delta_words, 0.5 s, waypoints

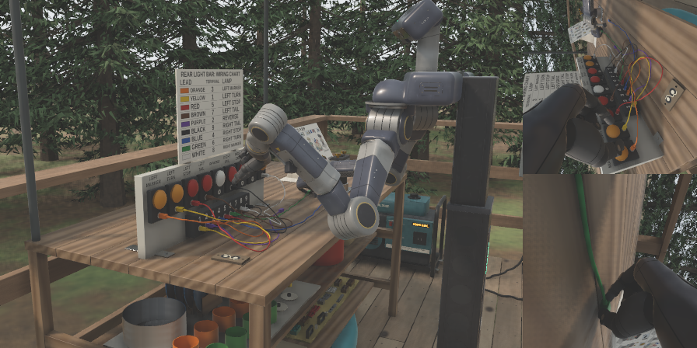R 219 545 2248, 29 62 73, -93 1 37, 2, tips 15 35 123, 16 59 124, 7 44 66, -10 41 59, -21 40 53. L -53 270 1258, -63 71 33, -46 0 -89, 13, tips 15 -27 124, 15 -67 126, 6 -44 74, -10 -41 66, -21 -39 59. Base. Camera 556, 0 20 98, 100 0 0

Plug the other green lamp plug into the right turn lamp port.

R left 2 up 50 near 7 ccw 4 tipright 4 close 2t501510497i502490497m500501498r499502498l500502498 L right 0 close 1t500500499i500500500m500500500r500500499l501501499 B500500500
